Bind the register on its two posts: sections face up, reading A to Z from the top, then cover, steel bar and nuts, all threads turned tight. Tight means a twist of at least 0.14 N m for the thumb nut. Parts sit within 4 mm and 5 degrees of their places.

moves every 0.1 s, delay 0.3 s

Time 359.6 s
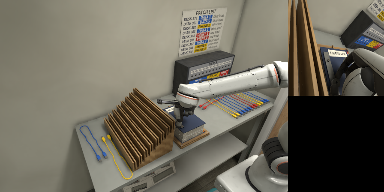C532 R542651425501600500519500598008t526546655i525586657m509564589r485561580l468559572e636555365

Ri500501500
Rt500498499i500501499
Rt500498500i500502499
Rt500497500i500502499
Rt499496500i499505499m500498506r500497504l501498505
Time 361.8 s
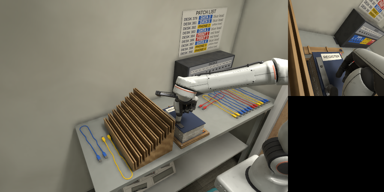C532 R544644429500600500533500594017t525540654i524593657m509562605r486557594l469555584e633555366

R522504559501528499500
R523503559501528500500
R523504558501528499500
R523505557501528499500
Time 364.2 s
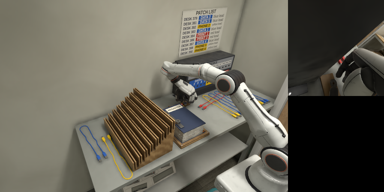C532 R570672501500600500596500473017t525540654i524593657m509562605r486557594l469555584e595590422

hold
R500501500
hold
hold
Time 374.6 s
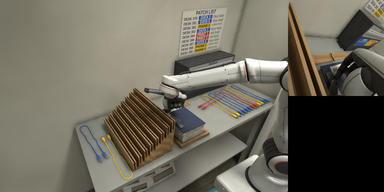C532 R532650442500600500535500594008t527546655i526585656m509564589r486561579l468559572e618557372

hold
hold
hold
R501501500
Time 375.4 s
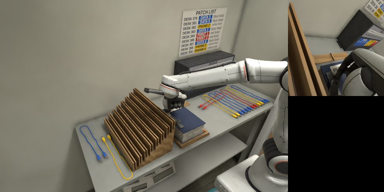C532 R532650442500600500536500593008t526546655i526585656m509564589r486561579l468559572e618557372

R502495499
R505491498
R509490496t499510496i501491496
R513493494
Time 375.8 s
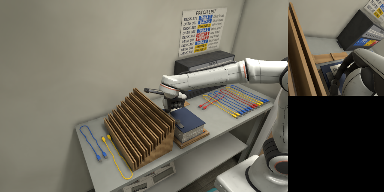C532 R532650442500600500536500593008t526546655i526585656m509564589r486561579l468559572e618557372

R514496494
R509498497
R504499499
R501499500
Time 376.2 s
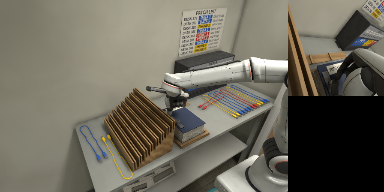C532 R536647440500600500536500593007t525546655i525585657m509564589r486561579l468559572e623556370

hold
R502499500
R510499502t501508496i502492496
R520499504t501508497
R529499505t501507497i501493497
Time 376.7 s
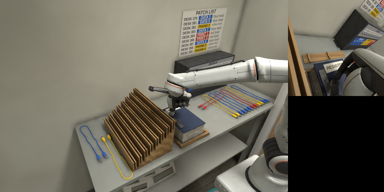C532 R538646440500600500536500593007t525546655i525585657m509564589r486561579l468559572e624556370

R531499505
R528502504
R522505503
R512507502
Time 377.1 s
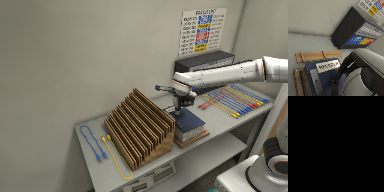C532 R547646442500600500535500594007t525546655i525585657m509564589r486561579l468559572e629555368

R504508501
R501507500
R500505499t500505498i501495498
R500502500t500502499i500498499
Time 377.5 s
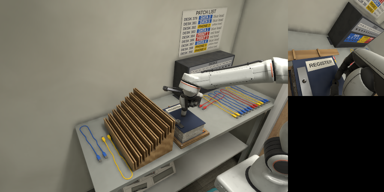C532 R554649443499600500535500594007t525546655i525585657m509564589r486561579l468559572e636555365

R501501500t500499500i500501500
Rt500498500i500502500
Rt500497500i500503500
Rt500494500i499507500m500499506r500497504l501498505
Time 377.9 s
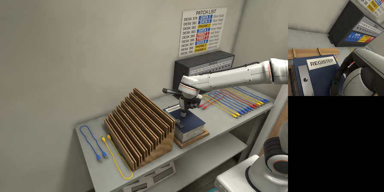C532 R554651443500600500536500593007t525546655i525585657m509564589r486561579l468559572e635555366

Rt500496500m500499508r500496505
Rm500500508r500498508l501498508
Rm499500509r500499505l501499505
Rm499499508r500500503l500500504
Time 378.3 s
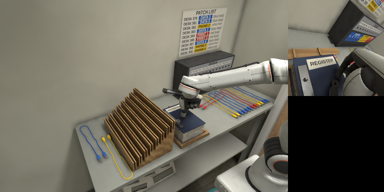C532 R554651443500600500536500593015t525541655i524592657m509563594r486558583l469557576e635555366

Rr500500503l501500502
Rr500500503l501500502
Rm500500501r500500503l501500502
Rr500500503l500499502
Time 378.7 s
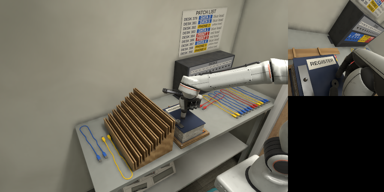C532 R554651443500600500536500593016t525540655i524593657m509562604r486557589l469557581e635555366

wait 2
Rr500500501
R502500500l501500500
R502504500
R502508500
R501506500
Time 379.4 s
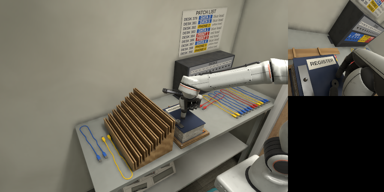C532 R554651443500600500536500593016t525540655i524593657m509561605r486557593l469555584e635555366

hold
hold
R501501500
R501502500
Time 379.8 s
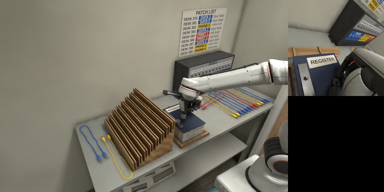C532 R554654443500600500536500593016t525540655i524593657m509561605r486557594l470555584e634555366

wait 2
R501500499
Rt500503499i500497500
Rt500505499i501495500
R501500500
Ri500495500
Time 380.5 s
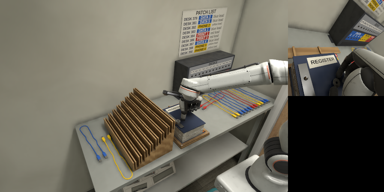C532 R554654443500600500536500593015t525541655i524593656m509561605r486557594l470555584e634555366

Ri500496500
Rt500497500i499500500
Rt500499499i500499499m500501499r500500499l500500499
Rt500501499i501497499m500500496r500500496l501500496
Rt500504499i501496499m500500495r500500496
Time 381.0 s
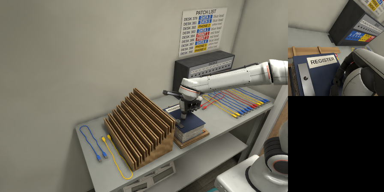C532 R554654443500600500536500593009t525544654i525588656m509561605r486557594l470555584e634555366

Rm500500495r500500496l501501496
Rm500500496r500500496l501501496
Rm500500496r500500496
Ri500497499m500500496r500501496l500501497
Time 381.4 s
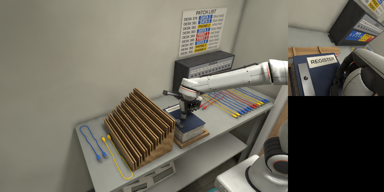C532 R554654443500600500536500593008t525544654i526586656m509562600r486557590l470556581e634555366

R501498500t500504499i500496499m500501496r500501497l500501497
R501495500t501507498i501493498r499501497
R500492500t501508497i501492497m500501497r499501497l500501498
R500486500t501509497i501491496m500501497l500501498
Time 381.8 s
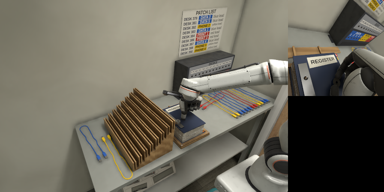C532 R554654443500600500536500593008t525545654i525586656m509562595r486558585l470557576e634555366

R498483500r500502498l500501498
R490485498m500501498r500502498
R481492497l500501499
R474497496500500499500
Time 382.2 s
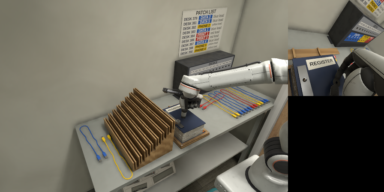C532 R554649443500600500536500593008t525545654i525585656m509563590r486559582l469558573e635555365

R472500496
R474500496
R480500497
R489499498
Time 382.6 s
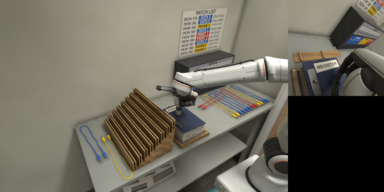C532 R545646441501600500536499593008t525545654i525585656m509564589r486560580l469560572e630555367

hold
hold
hold
R496500503
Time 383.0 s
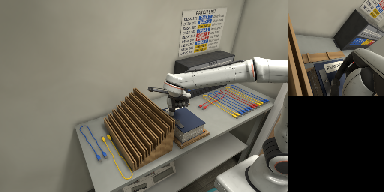C532 R537647440501600500536499593008t525545654i525585656m509564589r486560580l469560572e623556370

R491502505
R490504505
R492505504
R496505502
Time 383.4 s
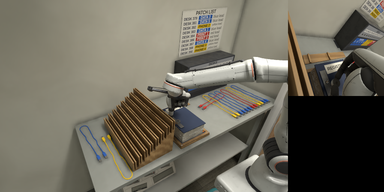C532 R536647441501600500536500593008t525545654i525585656m509564589r486560580l469560572e622556370

R499505501
R501502500
R502500499
hold
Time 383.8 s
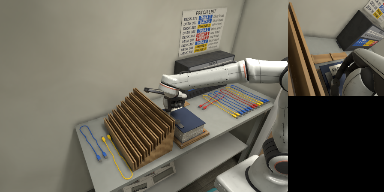C532 R533649442501600500536500593008t525545654i525585656m509564589r486560580l469560572e618557372

R501499499
R500499500
hold
R500499501
